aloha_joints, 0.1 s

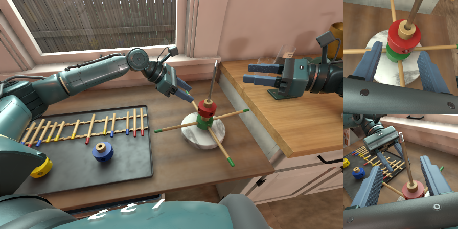R joints 106 40 -121 88 20 37 -107, 549 -36 325, 16 97 -19, 99 -17 1, 56. L joints 64 51 -65 94 104 -50 141, 550 133 208, 30 -74 -61, -92 -38 1, 53. Torso joints 424. Base. Head 21 45. Camera 105 29 554, 66 25 -71, 36 -93 0
[1.111, 0.889, -1.134, 1.639, 1.817, -0.876, 2.469, 0.48, 1.854, 0.697, -2.106, 1.537, 0.358, 0.654, -1.873, 0.50, 0.424, 0.000, 0.000, 0.000, 0.364, 0.786]

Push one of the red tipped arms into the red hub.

[1.063, 1.046, -1.117, 1.713, 1.818, -0.816, 2.531, 0.21, 1.830, 0.572, -2.187, 1.456, 0.310, 0.635, -1.854, 0.50, 0.423, 0.000, 0.000, 0.000, 0.361, 0.785]
